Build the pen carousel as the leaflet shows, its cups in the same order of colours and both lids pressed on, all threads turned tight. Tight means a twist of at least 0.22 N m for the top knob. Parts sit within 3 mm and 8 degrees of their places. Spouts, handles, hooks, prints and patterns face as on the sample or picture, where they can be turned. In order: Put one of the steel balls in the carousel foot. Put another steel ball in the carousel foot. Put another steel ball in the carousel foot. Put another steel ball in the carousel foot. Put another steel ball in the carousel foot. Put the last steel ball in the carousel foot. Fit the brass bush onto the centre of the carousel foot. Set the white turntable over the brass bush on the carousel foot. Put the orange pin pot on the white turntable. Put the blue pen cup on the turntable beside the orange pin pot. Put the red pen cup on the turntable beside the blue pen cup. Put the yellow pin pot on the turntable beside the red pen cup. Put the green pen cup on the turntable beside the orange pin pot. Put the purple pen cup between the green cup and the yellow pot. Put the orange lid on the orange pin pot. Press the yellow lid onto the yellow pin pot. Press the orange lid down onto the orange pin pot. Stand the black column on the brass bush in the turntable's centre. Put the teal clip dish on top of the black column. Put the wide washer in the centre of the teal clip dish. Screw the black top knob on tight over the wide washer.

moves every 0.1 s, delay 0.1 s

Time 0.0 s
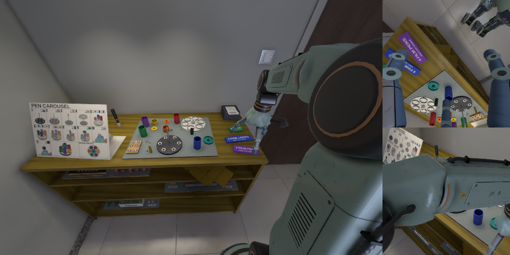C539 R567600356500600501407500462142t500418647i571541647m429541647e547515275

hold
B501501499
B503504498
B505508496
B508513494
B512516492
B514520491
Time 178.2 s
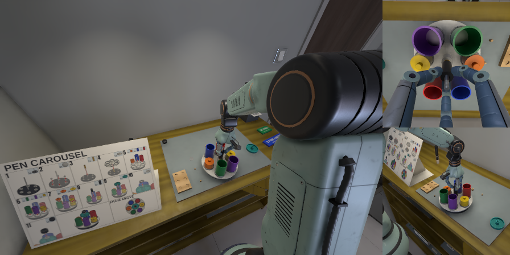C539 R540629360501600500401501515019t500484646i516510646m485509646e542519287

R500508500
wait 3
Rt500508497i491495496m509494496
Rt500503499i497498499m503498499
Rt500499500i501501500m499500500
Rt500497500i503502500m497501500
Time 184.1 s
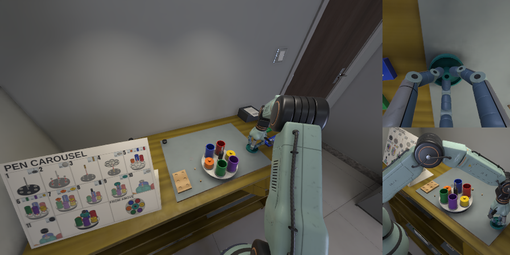C539 R600652392500600501401500515012t500487646i513507647m488507646e570549321

R490467495i486492492m513493493
R482456490
R474455486
R469459484
R465463482
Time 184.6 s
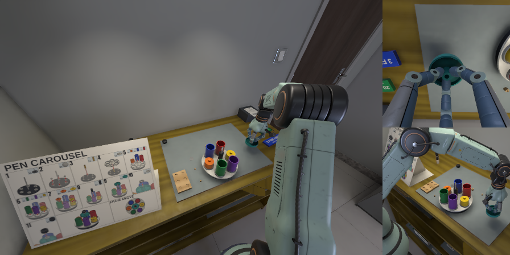C539 R591633387500600501401500515012t500487646i513507647m488507646e564538313

R463467480
R460470478
R458472478
R457476478
R456478477
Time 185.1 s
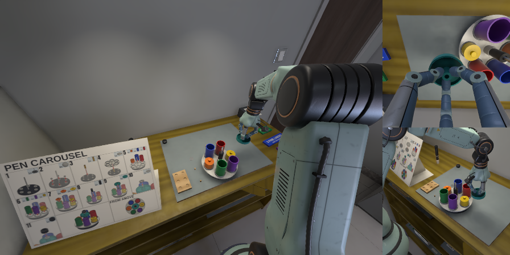C539 R570616376501600502401500515012t500487646i513507647m488507646e552525298

R455481476
R454485476
R456492477
R461498479
R473505486
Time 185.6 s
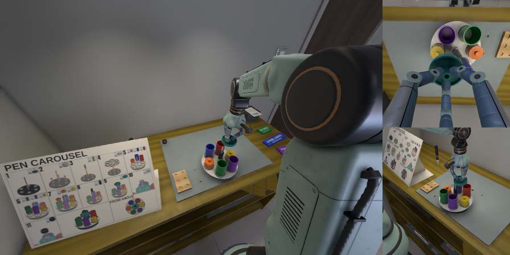C539 R546608363501600501401500515012t500487646i513507647m488507646e544517282

R486509493
R495508498
hold
hold
hold
R501503500499500501500
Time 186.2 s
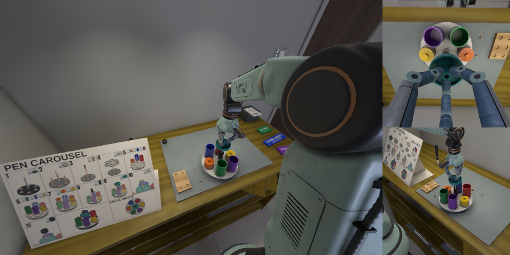C539 R540611360500600501401500515012t500487646i513507647m488507646e542516279

R502506500498500501500
R501509501i486491491m513494493
R500511501
R500515500
R500518499
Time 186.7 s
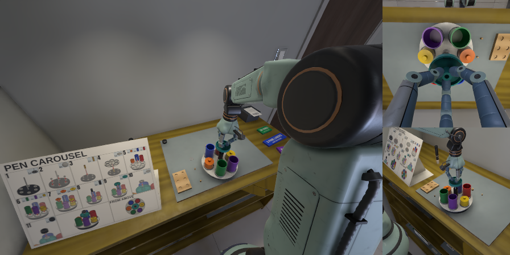C539 R540615360499600499401499515012t500487646i513507646m488507646e543518283

R500518500
R500516500
R500513499
R500510500
R500505500
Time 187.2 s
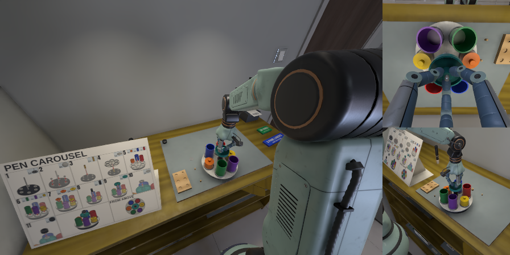C539 R540623360499600499401499515012t500487646i513507646m488507646e542519285

hold
hold
Rt500505498i492496496m507497497
Rt500501500i499500500m501500500
Rt500498500i502501500m498501500
Rt500496500i503502500m497502500
